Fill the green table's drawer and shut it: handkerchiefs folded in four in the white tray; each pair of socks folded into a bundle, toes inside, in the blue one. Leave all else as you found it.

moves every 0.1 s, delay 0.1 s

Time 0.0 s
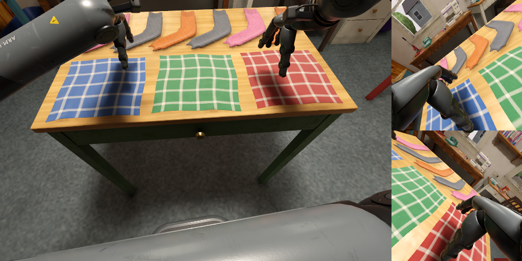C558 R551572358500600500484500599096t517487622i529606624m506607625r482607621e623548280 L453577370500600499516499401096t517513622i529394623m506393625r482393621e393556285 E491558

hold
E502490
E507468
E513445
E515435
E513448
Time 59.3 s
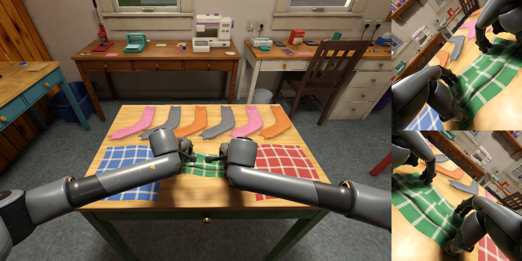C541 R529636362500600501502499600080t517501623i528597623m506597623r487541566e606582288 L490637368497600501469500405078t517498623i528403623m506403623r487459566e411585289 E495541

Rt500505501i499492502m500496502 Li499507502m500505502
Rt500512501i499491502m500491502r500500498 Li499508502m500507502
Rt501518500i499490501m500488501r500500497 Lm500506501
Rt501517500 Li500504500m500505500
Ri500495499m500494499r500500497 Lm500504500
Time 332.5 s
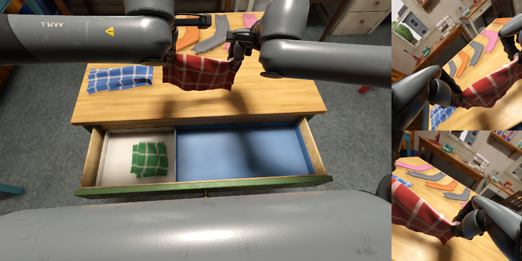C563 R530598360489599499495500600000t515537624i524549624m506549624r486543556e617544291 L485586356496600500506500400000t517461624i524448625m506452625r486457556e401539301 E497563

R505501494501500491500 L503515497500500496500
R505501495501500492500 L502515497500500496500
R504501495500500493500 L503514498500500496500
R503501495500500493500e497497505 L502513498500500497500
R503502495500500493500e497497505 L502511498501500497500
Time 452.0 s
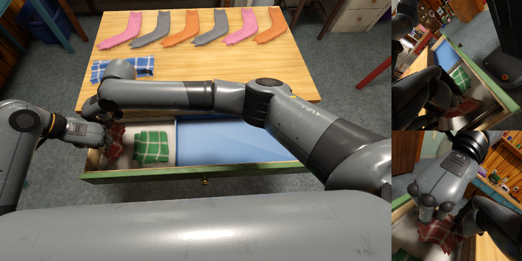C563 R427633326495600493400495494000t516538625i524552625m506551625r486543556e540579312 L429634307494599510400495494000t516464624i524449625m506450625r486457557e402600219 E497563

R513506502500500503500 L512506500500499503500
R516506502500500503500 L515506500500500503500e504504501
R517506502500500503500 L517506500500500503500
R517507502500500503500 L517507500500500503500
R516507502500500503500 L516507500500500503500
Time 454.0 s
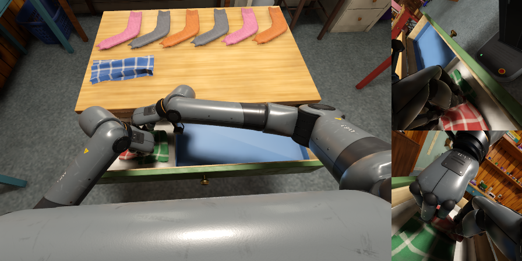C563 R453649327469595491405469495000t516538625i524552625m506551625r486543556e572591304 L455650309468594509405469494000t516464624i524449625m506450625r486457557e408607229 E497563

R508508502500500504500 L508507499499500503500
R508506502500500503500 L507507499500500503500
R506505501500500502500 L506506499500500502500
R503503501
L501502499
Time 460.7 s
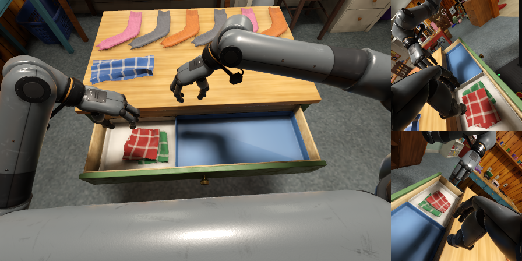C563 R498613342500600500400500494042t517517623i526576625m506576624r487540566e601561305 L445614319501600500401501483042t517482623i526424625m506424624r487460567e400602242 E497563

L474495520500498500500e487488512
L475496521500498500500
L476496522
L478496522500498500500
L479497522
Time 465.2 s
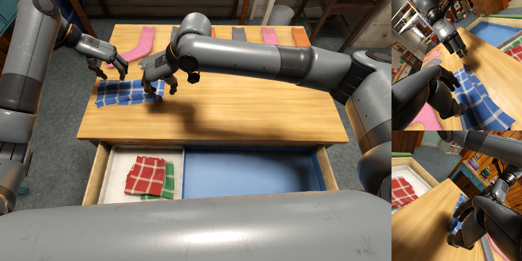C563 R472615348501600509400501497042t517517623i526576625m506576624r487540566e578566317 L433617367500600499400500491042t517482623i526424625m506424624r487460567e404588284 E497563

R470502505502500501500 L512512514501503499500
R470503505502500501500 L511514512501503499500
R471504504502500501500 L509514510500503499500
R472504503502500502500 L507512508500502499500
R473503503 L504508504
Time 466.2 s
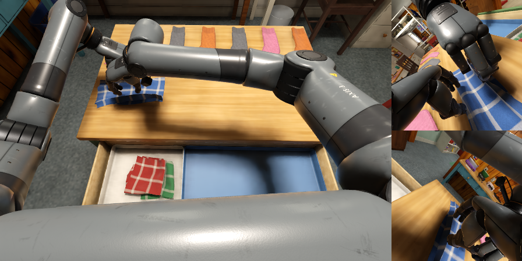C563 R443619353497599514400498497042t517517623i526576625m506576624r487540566e552568320 L440625374502600500400502498042t517482623i526424625m506424624r487460567e410587291 E497563

R492501500
R497500500
hold
hold
L501503500
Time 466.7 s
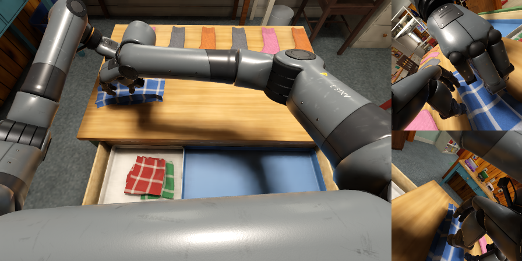C563 R440619353497599515400497497042t517517623i526576625m506576624r487540566e550568319 L440625374502600500400502498042t517482623i526424625m506424624r487460567e410587291 E497563

L501506499
L501509499
L501510499
L502511498
L501510498
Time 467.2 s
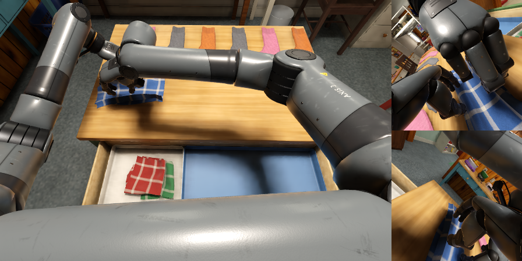C563 R440619353497599515400497497042t517517623i526576625m506576624r487540566e550568319 L441630374502600500400502497042t517482623i526424625m506424624r487460567e411588290 E497563

L501509498
L501508498
hold
L500503500500500499500
L500503500
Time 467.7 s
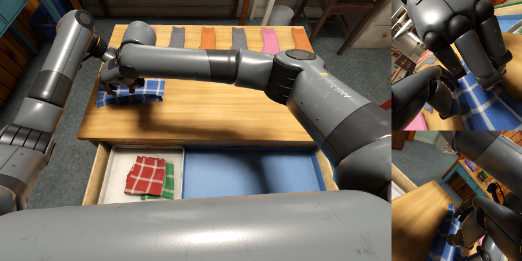C563 R440619353497599515400497497042t517517623i526576625m506576624r487540566e550568320 L441632374502600500400502498042t517483623i526424625m506424624r487460567e411589289 E497563

hold
Lt500497500i500503500m500503500
Lt500495500i500505500m500505500
hold
Lt500495500i500505500m500505500
Lt501495500i500505500m500505500
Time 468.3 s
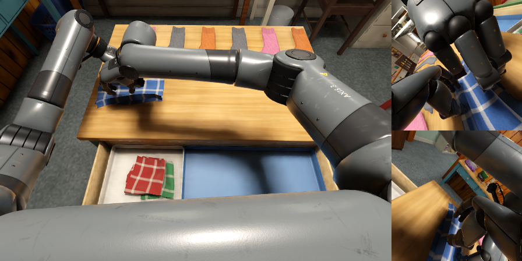C563 R440619353497599515400497497042t517517623i526576625m506576624r487540566e550568320 L441632374502600500400502498036t516481623i526429625m506429624r487460567e411589289 E497563

Li500505500m500505500
Lt501495500i500505500m500505500
Lt501494500i500505500m500505500
Li500505500m500505500
Lt501494500i499505500m500505500
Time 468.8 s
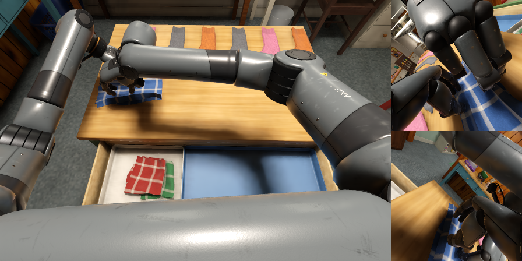C563 R440619353497599515400497497042t517517623i526576625m506576624r487540566e550568320 L441632374502600500400502498026t516479624i525436625m506437625r487460567e411589289 E497563

Lt500493500i499506500m500505500
Lt500493500i499506500m500505500
Lt500492500i499506500m500505500
Lt501492500i499506500m500505500
Lt501491499i499507499m500505500
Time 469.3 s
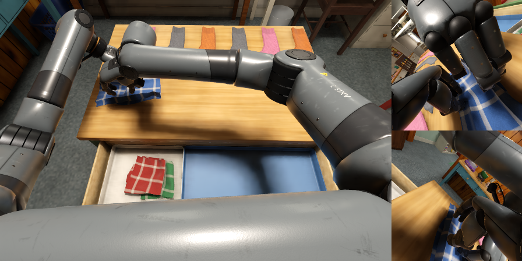C563 R440619353497599515400497497042t517517623i526576625m506576624r487540566e550568320 L441632374502600500400502498015t516475624i524443625m506443625r487460567e411589289 E497563

Lt501490499i499507499m500505500
Lt501490499i499506499m500505500
Lm500505500
Lt501491499
Lt501490499
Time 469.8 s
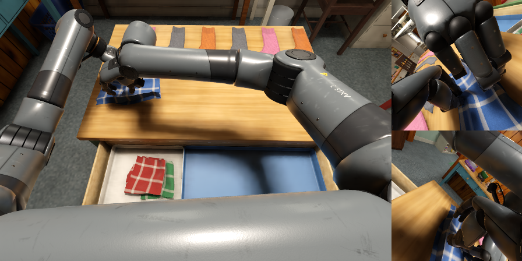C563 R440619353497599515400497497042t517517623i526576625m506576624r487540566e550568320 L441632374502600500400502498000t516468625i524451625m506451625r487460567e411589289 E497563

Lt501490497m500503498
Lt502481494i499508497m500508496r500500498
Lt503473490i499513495m500512493r500500497
Lt504471489i499514494m500513493
Lm500512493r500500497
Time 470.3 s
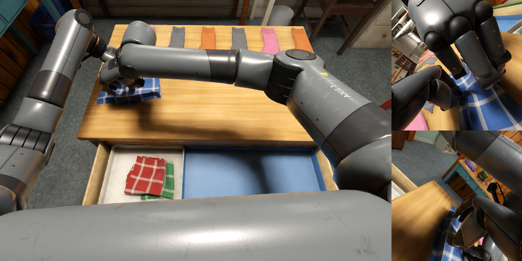C563 R440619353497599515400497497042t517517623i526576625m506576624r487540566e550568320 L441632374502600500400502498000t516465625i524451625m506452625r487460564e411589289 E497563

Lr500500497
hold
Lr500500497
hold
Lr500499497
hold
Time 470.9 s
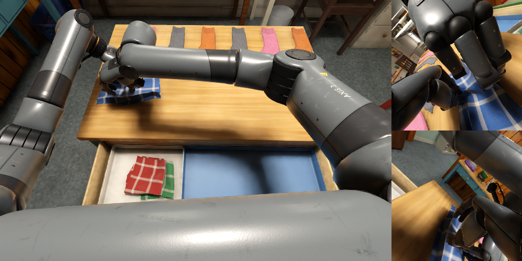C563 R440619353497599515400497497042t517517623i526576625m506576624r487540566e550568320 L441632374502600500400502498000t516465625i524450625m506452625r487459559e411589289 E497563

Lr500499498
L501501500r500499499
L501498500500500500500r500499499
L501495500500500501500r500499499
L500491500
L500489500i499514494
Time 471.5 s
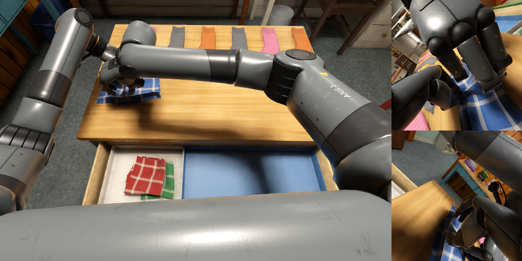C563 R440619353497599515400497497042t517517623i526576625m506576624r487540566e550568319 L441631373502600500400502498000t516465624i524450625m506452625r486458557e411589289 E497563

L500489500500500501500
L501490500
L501490500
L500492499
L500493499500500501500
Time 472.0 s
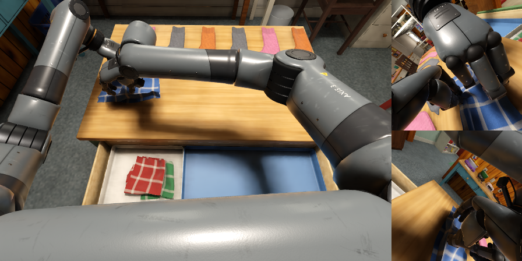C563 R440619353497599515400497497042t517517623i526576625m506576624r487540566e550568319 L441625373501600500400501498000t516465624i524450625m506452625r486457556e410588289 E497563

hold
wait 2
L500500500
hold
L500499500
L500497500
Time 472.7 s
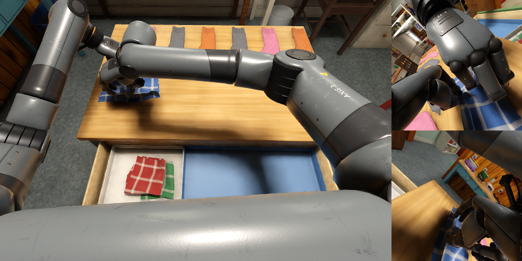C563 R440619353497599515400497497042t517517623i526576625m506576624r487540566e550568319 L441624373500600500400500498000t516465624i524450625m506452625r486457556e410587290 E497563

L500495500
L500494501
L500493501
L500493501
L500493500
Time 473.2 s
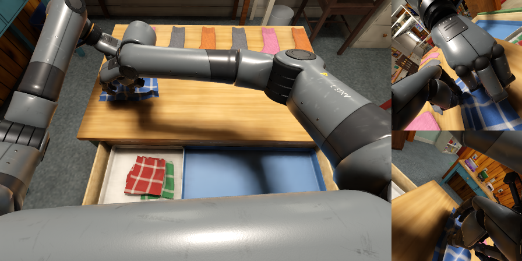C563 R440619353497599515400497497042t517517623i526576625m506576624r487540566e550568319 L441621374500600500400500498000t516465624i524450625m506452625r486457556e409586290 E497563

L500494500
L500496500
L500498500
hold
hold
L501498500500499500500
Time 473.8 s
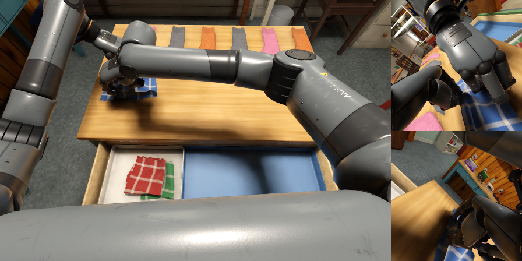C563 R440619353497599515400497497042t517517623i526576625m506576624r487540566e550568319 L441619374500600500400500498000t516465624i524450625m506452625r486457556e409586291 E497563

L501495500500498500500
L501493500500497500500
L501493499500496500500
L501492499500495500500
L501491500500495500500
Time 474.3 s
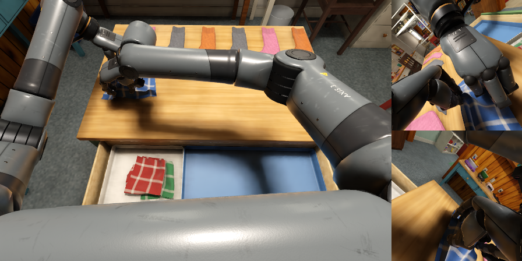C563 R440619353497599515400497497042t517517623i526576625m506576624r487540566e550568319 L442616374500600500400500492000t516465624i524450625m506452625r486457556e408586290 E497563

L502491500500496500500
L502492500500496499500
L501493500500496499500
L501495500500497500500
hold
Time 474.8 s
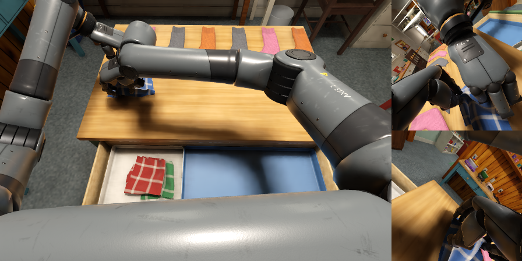C563 R440619353497599515400497497042t517517623i526576625m506576624r487540566e550568319 L442612374500600500401500484000t516465624i524450625m506452625r486457556e408586289 E497563

hold
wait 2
L500501499
L501504499
L501506500500501500500
L501507500
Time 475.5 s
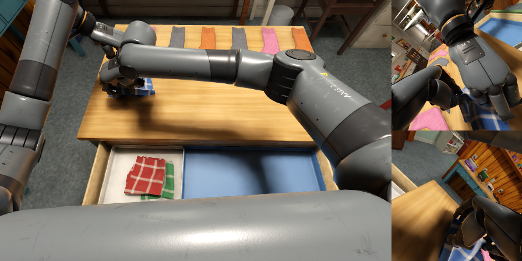C563 R440619353497599515400497497042t517517623i526576625m506576624r487540566e550568320 L442613374500600500401500484000t516464624i524450625m506452625r486457556e408587289 E497563

L502507500500501500500
L502509499500501500500
L501509499500501500500
L501508500500501500500
L502508500500501500500
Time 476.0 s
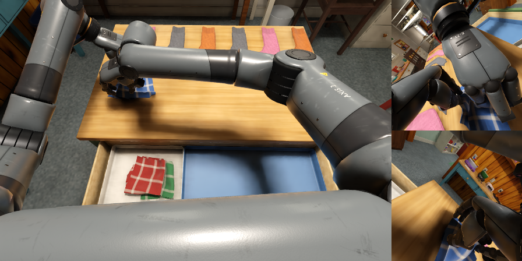C563 R440619353497599515400497497042t517517623i526576625m506576624r487540566e550568319 L443617373500600500401500486000t516465624i524450625m506452625r486457556e409588288 E497563

L502508500500501500500
L501508499500501500500
L501507499500501500500
L501506499500501500500
L502505500500501500500
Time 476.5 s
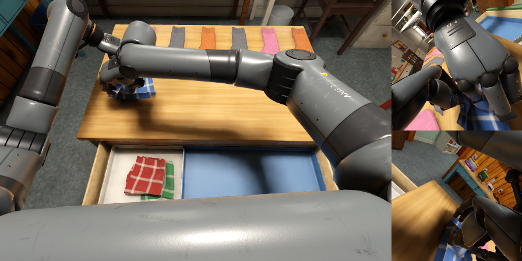C563 R440619353497599515400497497042t517517623i526576625m506576624r487540566e550568319 L444621373500600500401500488000t516465624i524450625m506452625r486457556e409589288 E497563

L501503500
hold
L500500500
hold
hold
R502498499 L502497500
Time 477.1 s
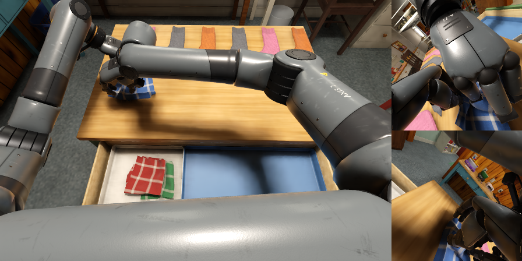C563 R440619353497599515400497497042t517517623i526576625m506576624r487540566e550568319 L444622373500600500401500489000t516465624i524450625m506452625r486457556e410589288 E497563

R503496497501500500500 L504495499
R504495497 L505493499
R504495496501500500500 L506493499
R504494496501501499500 L506492500
R504494496502501499500 L506491500
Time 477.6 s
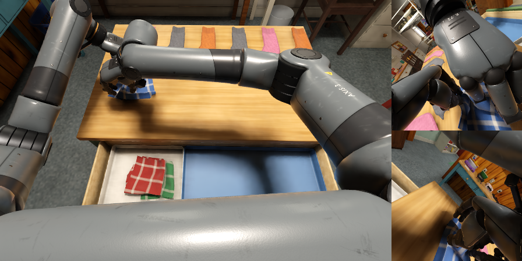C563 R442617351497599517400498498042t517517623i526576625m506576624r487540566e553567320 L447619373500600500401500489000t516465624i524450625m506452625r486457556e410589289 E497563

R505493496 L506490500
R506493496501500500500 L506489500
R506492497501500500500 L506489500
R505491497502501499500 L505488500500501500500
R505491497 L504488499
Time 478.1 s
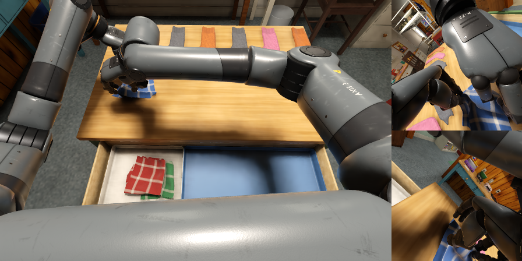C563 R444614350498598519400498498042t517517623i526576625m506576624r487540566e556566320 L449614373500600500401500489000t516465624i524450625m506452625r486457556e410588290 E497563

R505491497 L503488499500502500500
R505491498501500500500 L504487500500502500500
R505490498 L504487500500502500500
R505491498501501499500 L503487500500502500500
R505491498 L503487500500502500500
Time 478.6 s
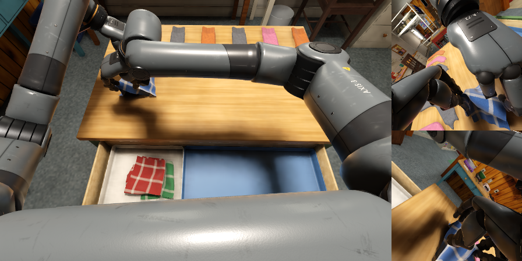C563 R447608349499598522400499500042t517517623i526576625m506576624r487540566e559564321 L452607373500600500400500493000t516465624i524450625m506452625r486457556e411585293 E497563

R505491498 L503488500
R504491498501500500500 L502488499500502500500
R504492499 L502488499
R504492499 L502488500500501500500
R504492499500501499500 L501490500499501500500
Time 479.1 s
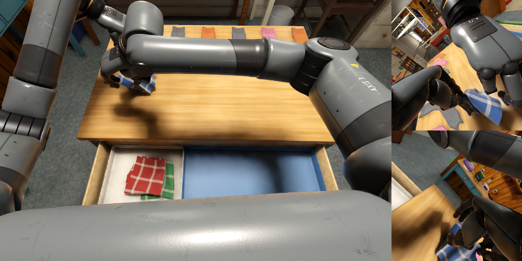C563 R450604348499597523400499500042t517517623i526576625m506576624r487540566e562562321 L453600373500600500400500495000t516465624i524450625m506452625r486457556e411582295 E497563

R503493500501501499500 L500491500500502500500
R502494500 L500491500
R502495500 L500492500500501500500
hold
hold
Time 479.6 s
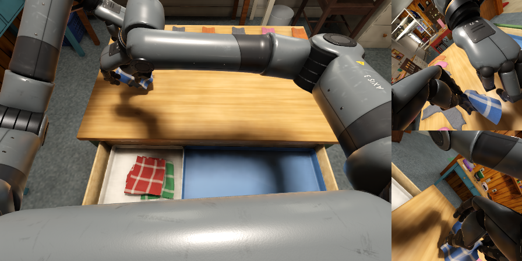C563 R451601348500597524400500501042t517517623i526576625m506576624r487540566e563561322 L453596373500600500400500498000t516465624i524450625m506452625r486457556e411580296 E497563

R500500499
hold
hold
hold
hold
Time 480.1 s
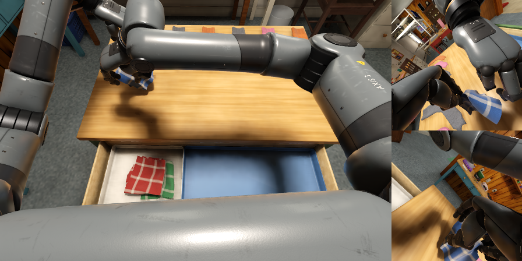C563 R451601348500597524400500501042t517517623i526576625m506576624r487540566e563561321 L453596373500600500400500498000t516465624i524450625m506452625r486457556e411580296 E497563

hold
hold
R500499500
hold
hold
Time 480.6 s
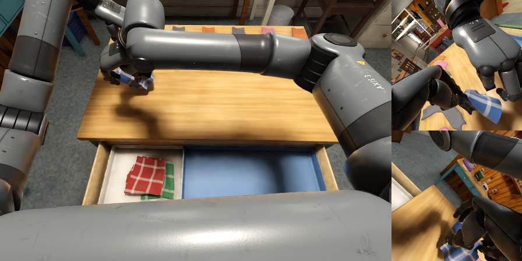C563 R451601348500597524400500501042t517517623i526576625m506576624r487540566e563561321 L453596373500600500400500498000t516465624i524450625m506452625r486457556e411580296 E497563

R500500500
hold
hold
hold
hold
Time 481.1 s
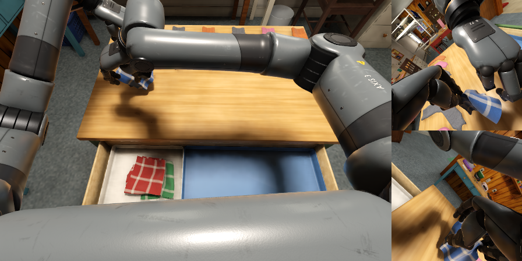C563 R451601348500597524400500501042t517517623i526576625m506576624r487540566e563561321 L453596373500600500400500498000t516465624i524450625m506452625r486457556e411580296 E497563

R498499500502502499500t500497500i500503500m500503500
R496498500504505498500t500492500i501508500m500509500
R495498499506506498500t500487500i501513500m500514500
R494498500507507498500t500483500i502516500m500517500
R494498500507508498500t500483500i502517500m500517500
